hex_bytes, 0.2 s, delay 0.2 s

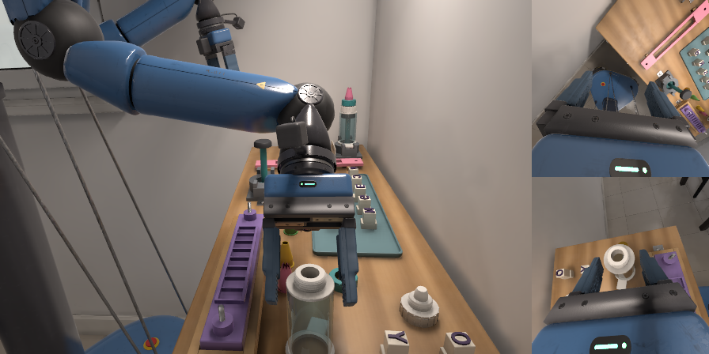R 34 235 277, -6 66 -75, -100 0 8, 66. L -108 94 940, 19 98 0, 52 -10 -85, 94. Base. Camera 312, -2 37 93, 100 5 0

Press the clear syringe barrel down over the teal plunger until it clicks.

7E58048647F88037FE9C6800800800800800800000800800800
